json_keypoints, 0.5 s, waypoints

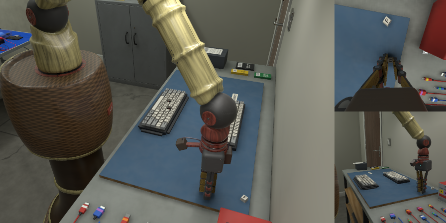R 592 -369 38, 0 0 -100, -3 -100 0, 14. Base. Camera 531 -876 657, -9 82 -57, 99 11 0
{"arm": {"points": [592.0, -369.8, 158.2, 592.2, -352.4, 38.2, 591.2, -386.3, 38.1]}, "base": [0.0, 0.0, 0.000]}

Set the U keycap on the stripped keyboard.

{"arm": {"points": [571.5, -315.5, 197.8, 568.5, -301.4, 77.8, 574.3, -329.9, 77.8]}}
